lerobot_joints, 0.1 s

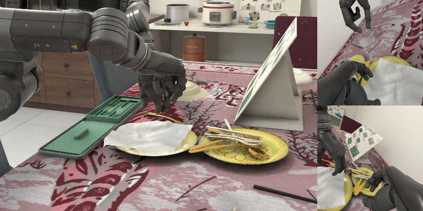R joints 80 89 -77 90 133 -52 -48, 463 -442 924, 11 29 -95, 80 55 26, 18, tips 15 30 124, 24 64 126, 6 63 125, -10 40 66, -21 39 60. L joints 88 -12 -92 77 58 -58 44, 428 -266 848, 0 -1 -100, -60 80 -1, 54, tips 15 -12 124, 23 -81 125, 6 -82 125, -10 -40 66, -22 -39 59. Torso joints 228. Base. Camera 479 -1302 1197, -3 95 -32, 100 3 -1
{"right_j1.pos": 79.9, "right_j2.pos": 89.1, "right_j3.pos": -77.3, "right_j4.pos": 90.4, "right_j5.pos": 133.3, "right_j6.pos": -52.2, "right_j7.pos": -47.7, "right_grip.pos": 19, "right_thumb_x.pos": 15.2, "right_thumb_y.pos": 30.3, "right_thumb_z.pos": 124.4, "right_index_x.pos": 23.7, "right_index_y.pos": 63.7, "right_index_z.pos": 125.8, "right_middle_x.pos": 5.9, "right_middle_y.pos": 63.0, "right_middle_z.pos": 125.2, "right_ring_x.pos": -9.6, "right_ring_y.pos": 40.1, "right_ring_z.pos": 66.1, "right_little_x.pos": -21.1, "right_little_y.pos": 39.1, "right_little_z.pos": 59.9, "left_j1.pos": 88.0, "left_j2.pos": -12.3, "left_j3.pos": -92.5, "left_j4.pos": 76.7, "left_j5.pos": 57.6, "left_j6.pos": -58.0, "left_j7.pos": 44.4, "left_grip.pos": 56, "left_thumb_x.pos": 15.2, "left_thumb_y.pos": -12.4, "left_thumb_z.pos": 124.1, "left_index_x.pos": 23.5, "left_index_y.pos": -81.4, "left_index_z.pos": 125.2, "left_middle_x.pos": 6.0, "left_middle_y.pos": -81.6, "left_middle_z.pos": 124.8, "left_ring_x.pos": -10.0, "left_ring_y.pos": -40.0, "left_ring_z.pos": 66.1, "left_little_x.pos": -21.7, "left_little_y.pos": -38.9, "left_little_z.pos": 59.5, "t1.pos": 227.7, "forward.pos": 0.0, "left.pos": 0.0, "turn_left.pos": 0.0}

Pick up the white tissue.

{"right_j1.pos": 80.0, "right_j2.pos": 89.1, "right_j3.pos": -77.2, "right_j4.pos": 90.5, "right_j5.pos": 133.3, "right_j6.pos": -52.3, "right_j7.pos": -47.6, "right_grip.pos": 19, "right_thumb_x.pos": 15.3, "right_thumb_y.pos": 30.3, "right_thumb_z.pos": 124.4, "right_index_x.pos": 23.8, "right_index_y.pos": 63.5, "right_index_z.pos": 125.2, "right_middle_x.pos": 5.9, "right_middle_y.pos": 63.2, "right_middle_z.pos": 125.3, "right_ring_x.pos": -9.7, "right_ring_y.pos": 40.1, "right_ring_z.pos": 66.2, "right_little_x.pos": -20.6, "right_little_y.pos": 38.6, "right_little_z.pos": 60.1, "left_j1.pos": 83.3, "left_j2.pos": -14.4, "left_j3.pos": -92.0, "left_j4.pos": 74.0, "left_j5.pos": 52.9, "left_j6.pos": -58.0, "left_j7.pos": 43.8, "left_grip.pos": 57, "left_thumb_x.pos": 15.3, "left_thumb_y.pos": -12.1, "left_thumb_z.pos": 124.1, "left_index_x.pos": 23.4, "left_index_y.pos": -81.8, "left_index_z.pos": 125.1, "left_middle_x.pos": 6.0, "left_middle_y.pos": -81.7, "left_middle_z.pos": 124.8, "left_ring_x.pos": -10.0, "left_ring_y.pos": -40.1, "left_ring_z.pos": 66.2, "left_little_x.pos": -21.4, "left_little_y.pos": -38.9, "left_little_z.pos": 59.6, "t1.pos": 226.4, "forward.pos": -0.2, "left.pos": 0.3, "turn_left.pos": 0.0}
